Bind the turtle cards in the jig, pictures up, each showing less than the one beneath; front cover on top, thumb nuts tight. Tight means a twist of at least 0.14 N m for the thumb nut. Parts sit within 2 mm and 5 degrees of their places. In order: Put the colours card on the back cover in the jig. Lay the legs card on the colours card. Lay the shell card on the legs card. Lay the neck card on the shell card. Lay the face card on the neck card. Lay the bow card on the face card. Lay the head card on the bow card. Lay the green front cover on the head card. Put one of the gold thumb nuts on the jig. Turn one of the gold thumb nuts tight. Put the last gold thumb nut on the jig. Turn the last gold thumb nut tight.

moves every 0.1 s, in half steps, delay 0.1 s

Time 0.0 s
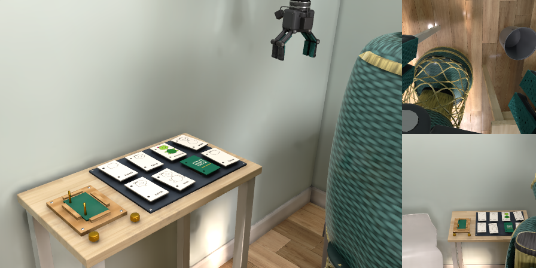C524 R577572569501600500589500545112e690476556

hold
B500500504
B500500513
B500500525
R496500498 B500500537
R496500498 B500500549
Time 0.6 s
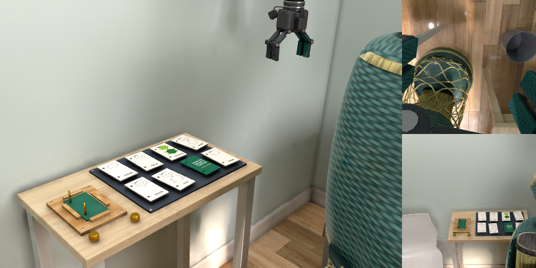C524 R567572565500600500586500551112e681476560

B500500559
R496500498 B500500567
B500500572
B500500575
B500500577
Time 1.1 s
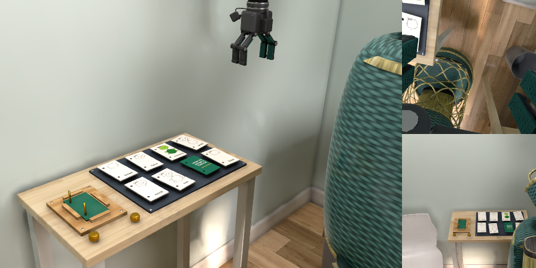C524 R536572548501600500571500571112e647476571

B500500576
B500500571
B500500566
B500500558
B500500548
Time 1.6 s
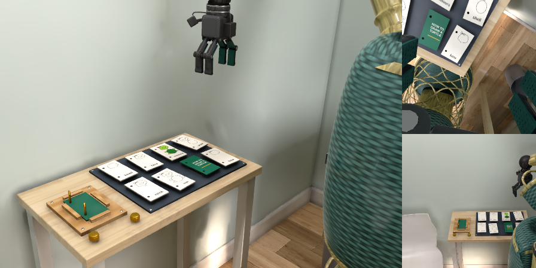C524 R509572522501600500550499587112e611476573

R502500501 B500500537
B500500525
B500500513
R501498503
hold
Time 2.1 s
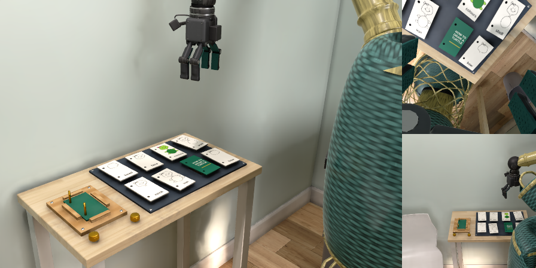C524 R503572513501600500543499590112e600476572

R502500501
hold
hold
R497506501500502500460
R492518503500502500460
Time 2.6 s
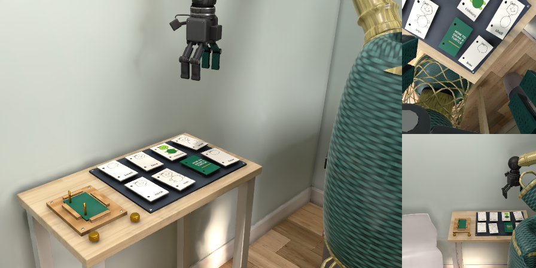C524 R503572513501600500543500590112e600476572

R481534507500506500460
R474548510500510500471
R466562513500514500500e455514497
R460576515500518500500e444518497
R457584518501522503500e440518492
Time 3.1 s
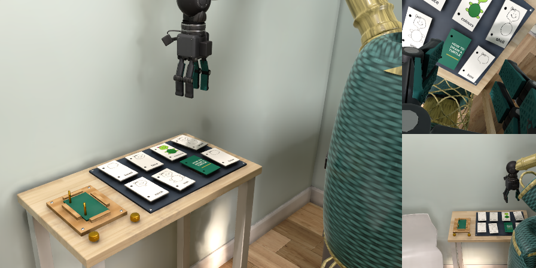C524 R495587516501600500553500585070e589479571

R454584519501522503500e439520490
R455586517499522502500e435522488
R457586518499522502500e437526489
R462582516501518503500e441526490
R471578511501514503500e445528490
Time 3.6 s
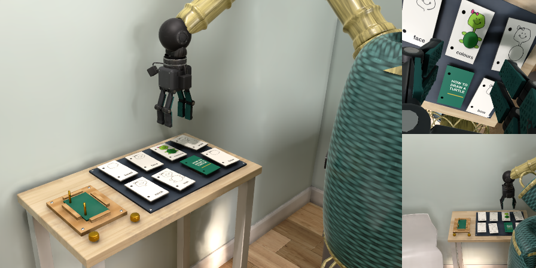C524 R484610521501600500568500573070e572486568

R481570509501508503500e455524493
R489562504e463524494
R496542500e475516497
R498524499
R500510500
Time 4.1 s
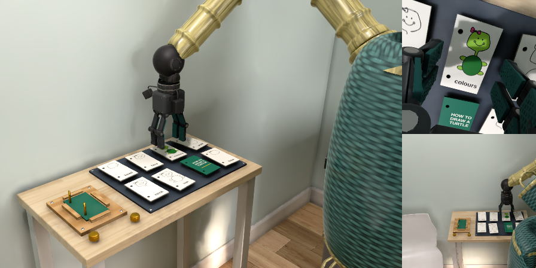C524 R481624522500600500571500570070e563491567

hold
hold
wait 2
R500508500
R500516500
R498522499
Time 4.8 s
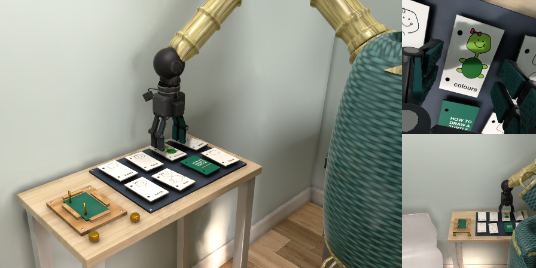C524 R481627522500600500571500570070e562492567

R498526499
R498522499
R500514500
R500508500
hold
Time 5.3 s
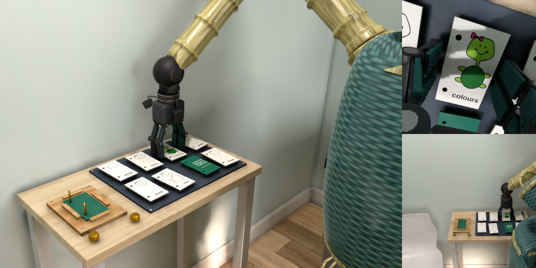C524 R480632522500600500571500571070e559493566

hold
R501498498500500500480
hold
hold
R500500500
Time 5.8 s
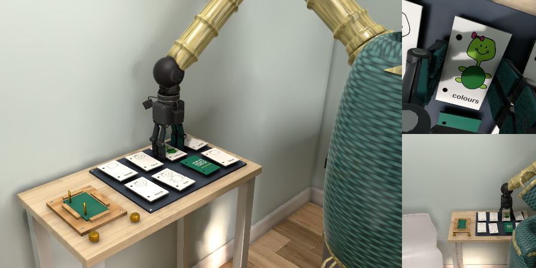C524 R480632522500600500571500571059e559493566

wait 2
R500490500e506502505
R500476500e513496506
R498458495e519486502
R493448486e518482495
R483458470e499486482
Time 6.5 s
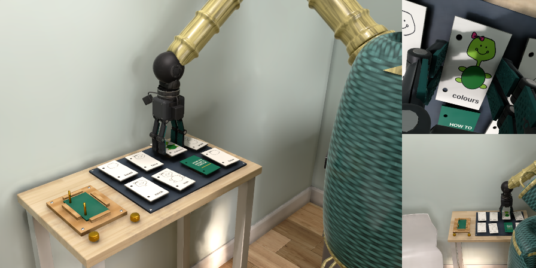C524 R480625521499600500571501570059e563491567

R471476452e477492470
R459492431e453500454
R450498416e440506444
R448500406e436508438
R446500405e439510437
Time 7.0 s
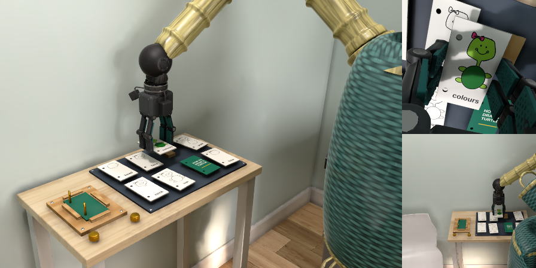C524 R470621504500600501571499570059e550491553

R446502407e439514435
R444502406e442518434
R445500404e445520433
R446502405499498502500e447522432
R446500405e450522431
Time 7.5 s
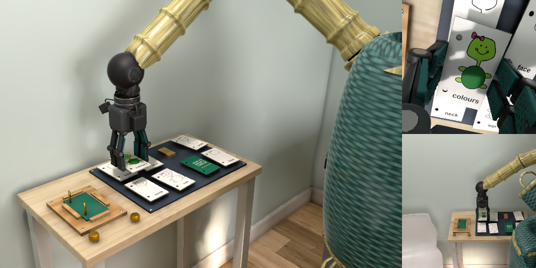C524 R457621481500600501571499570059e537495539

R447502408e452526432
R453500419e459524440
R462500434
R474500455
R484500473
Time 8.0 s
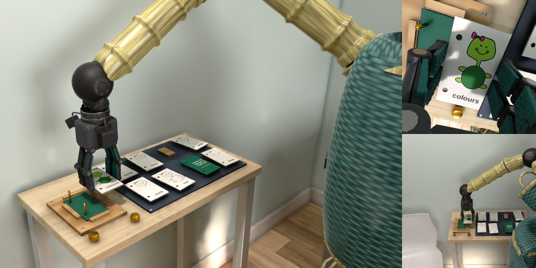C524 R444621458500600500570500571059e525501521

R492500488
hold
hold
hold
hold
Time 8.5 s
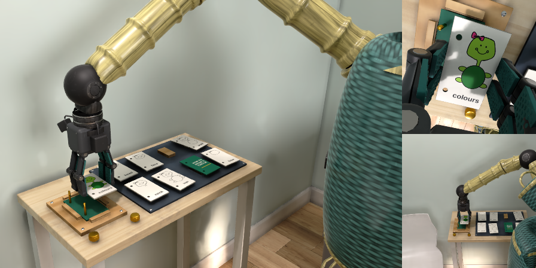C524 R442621454499600500570500571059e524502518

R492500494
R484502486
R482504481
R484506482
R490508489
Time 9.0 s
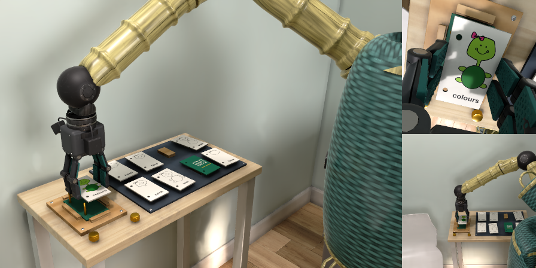C524 R438622451500600500570500571059e521504514

R495508496
R498510499e494510504
R500514500
R500518500
R501516498
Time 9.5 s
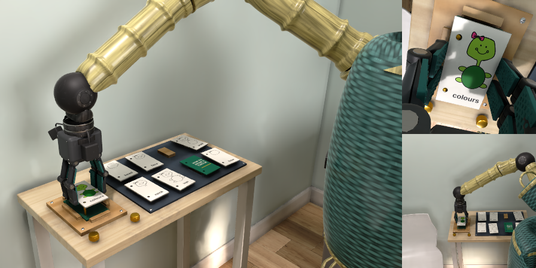C524 R437626450500600500570500571059e520507514

R500510500
hold
hold
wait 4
R501498498
hold
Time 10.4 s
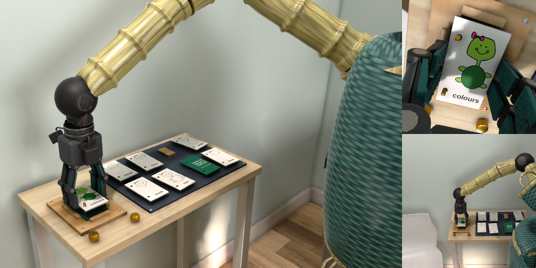C524 R437627450499600500570500571059e519507514

hold
hold
R500506500
R500512500
R500516500
R500514500500500500511
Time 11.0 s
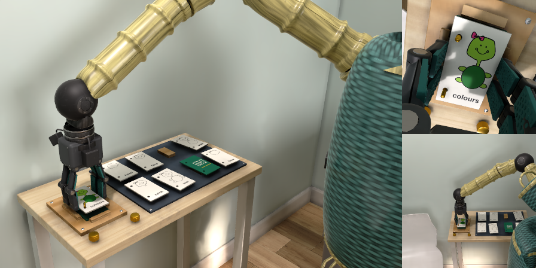C524 R437629450500600500570500571059e519508514

R501508498
hold
hold
hold
hold
R500490500
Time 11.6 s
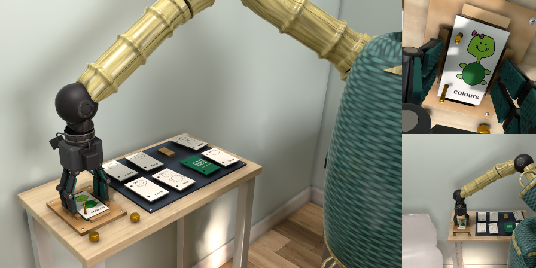C524 R437630450500600500570500571070e518509513

R500478500500500500496
R502460501e511486509
R505450502
R518460513
R534476522
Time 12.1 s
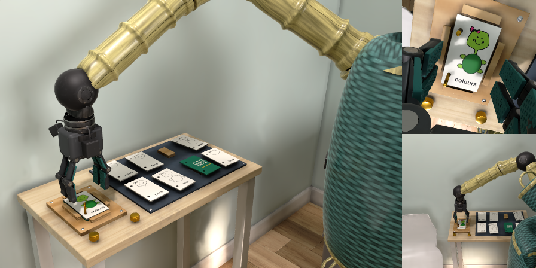C524 R439621451499600500570500571066e522503516

R555492534501498498500
R570498543501496498500e539466549
R582500551500494500500e545464560
R589502556498494499500
R591502557499494497500
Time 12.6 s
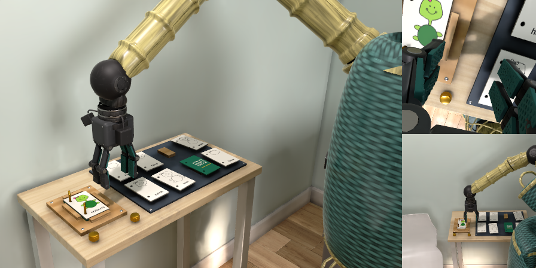C524 R458620464499600500567501574066e534493528

R590502554501494498500e554466551
R585506554e551472547
R580510552501496498500e546478543
R570516543
R559520535501498498500
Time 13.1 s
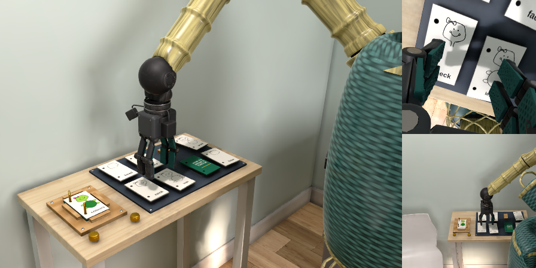C524 R479622477499600500564501577066e545486538

R538514524
R522510514
R510506507
R504502502
hold
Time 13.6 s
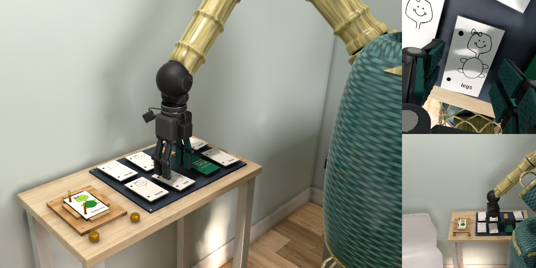C524 R487625482500600500564500577066e550483541

hold
R500508500
R500516500e489512504
R501524498e484514501
R500526500e485512495
R500522500e488508492
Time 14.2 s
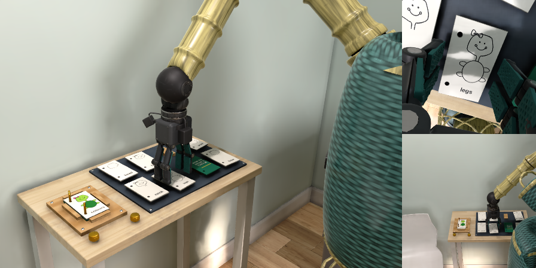C524 R487630481500600500564500577066e547486541

R500514500e492506494
R500508500e495502498
Re498500499
hold
R500498500500500500484
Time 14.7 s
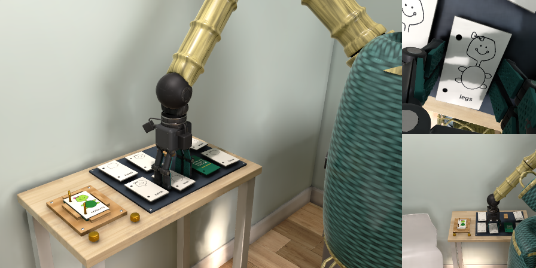C524 R487632481500600500564500577066e546487540

hold
hold
hold
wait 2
R500490500
R501478498
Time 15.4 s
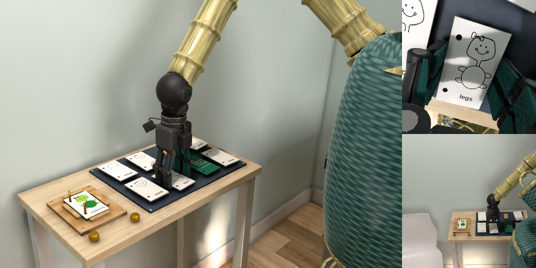C524 R487631482500600500564500577059e546486541

R497460497
R490450493
R473458483e504498502
R452476471500502500500e479512488
R429492459500504500500e457522469
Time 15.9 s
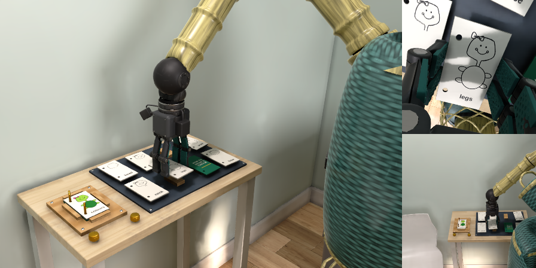C524 R483621479500600500564500577059e548485540

R416498448500506500500e445530457
R410502446500506500500e441534451
R409502445499506502500e444536448
R409502445499506502500e446540449
R410502446499506502500e449540448
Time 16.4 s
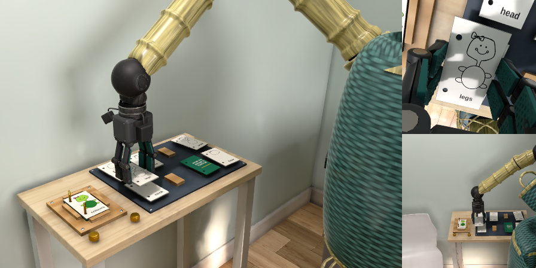C524 R459621465501600500568499573059e532495527

R419502450e454538451
R433502459499502502500e463534461
R455500473e475524473
R474500486e486512483
R488500492e494504493
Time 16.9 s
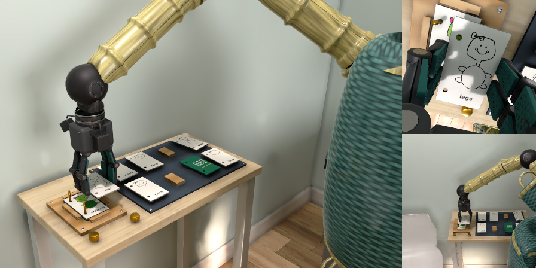C524 R442621454501600500570500571059e523503518

Re498502499
hold
hold
hold
R501500503
R500500504
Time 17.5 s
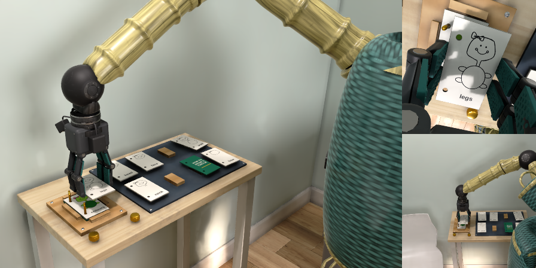C524 R441621453500600500570500571059e523503518

R500500504
hold
hold
hold
R494500493502502501500
R487502485
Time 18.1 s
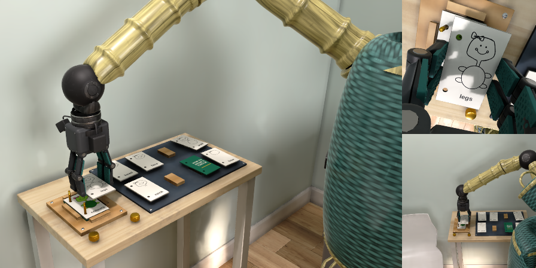C524 R440622454500600500571500571059e523503517

R483504484
R485506484
R491508491
R497508497
R500510500
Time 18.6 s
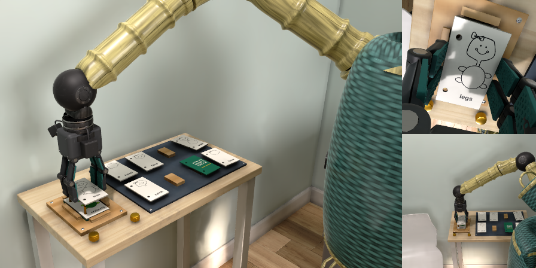C524 R437624451500600501571500571059e521505514

R501514498e493512506
R499518497e493514506
R501524498e493514501
Re496510500
hold
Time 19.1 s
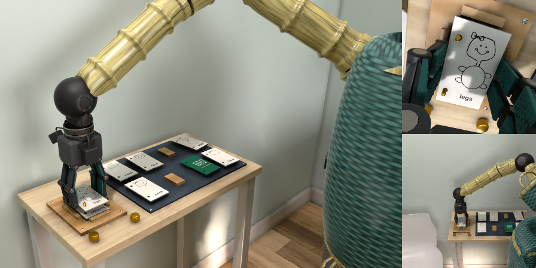C524 R437628450500600501571500571059e519508514

R499496502
R499500502
hold
hold
hold
R499500497
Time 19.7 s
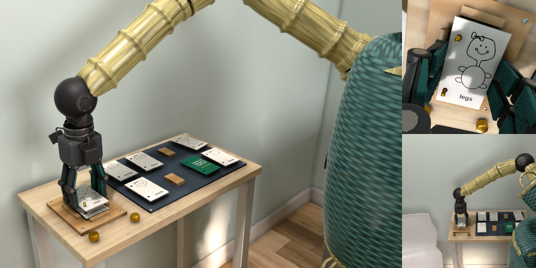C524 R437627451500600500571500571059e519508514

hold
hold
hold
R502504501
R500510500
R500514500
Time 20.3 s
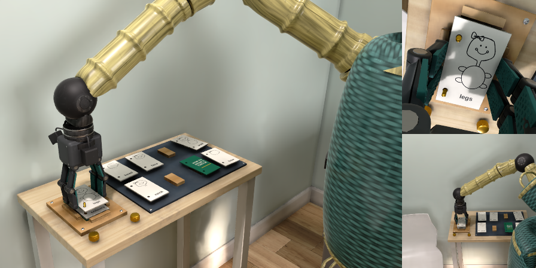C524 R437628451500600501571500571059e519508514

R500514500500500500511
hold
hold
hold
R501500498
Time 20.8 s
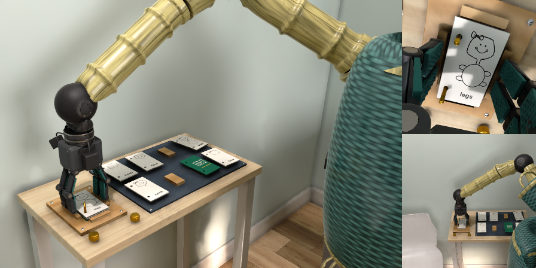C524 R437630450500600500571500571070e518509514

hold
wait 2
R500490500
R500476500
R501460503
R504452506
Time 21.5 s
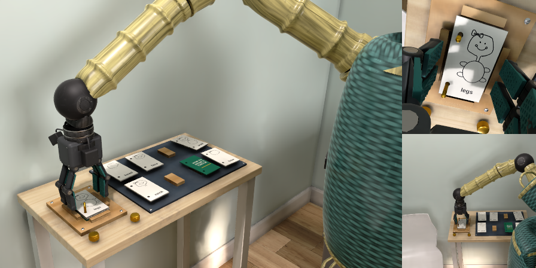C524 R437626451500600501571500571070e520506514

R513462519
R524476535e522480539
R538490557498498499500
R548498573498496499500
R556500580500496500500e543472566
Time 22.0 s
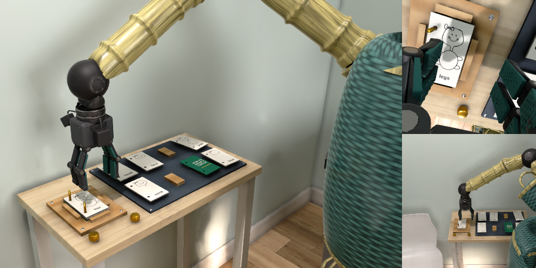C524 R445620463500600500570501572070e528499525

R558500584501496498500e545476569
R558502590501496498500e549478571
R559500593501496498500e554480571
R560500589500496500500e555482571
R559500588500496500500e557484568
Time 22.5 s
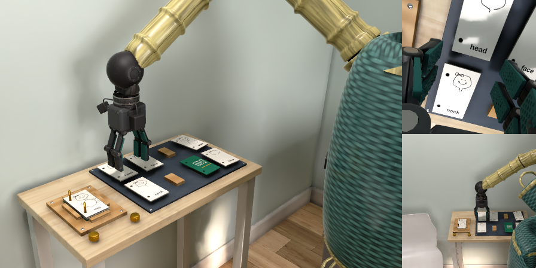C524 R461620487499600500567501574070e542493545

R559500588501496498500e558486566
R559502588501494498500e561490565
R559500588e563492564
R559500588501496498500e566496563
R559500588501496498500e568496562
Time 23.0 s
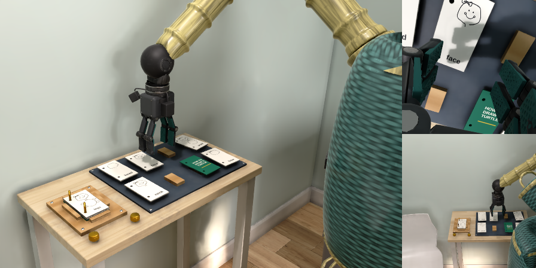C524 R477620511499600499563501577070e559490563

R559502588503496499500e569500560
R558506586503496499500e566502557
R554510580e563506551
R547514570501498498500e553510544
R538518557e540510533
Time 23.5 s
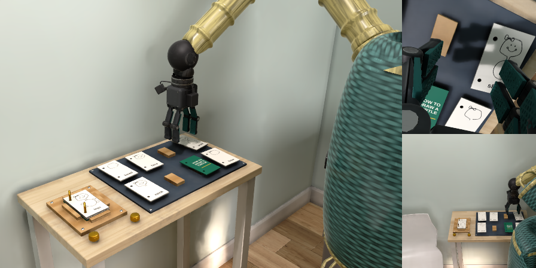C524 R492623533499600499561501579070e577492578

R526514540e526508521
R516510523
R507506510
hold
hold
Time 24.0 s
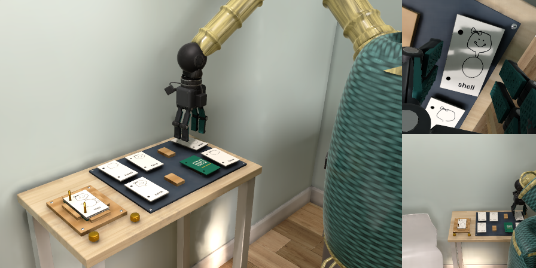C524 R496625539500600500561500579070e581493582

hold
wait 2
R498498499
R496498498
hold
hold
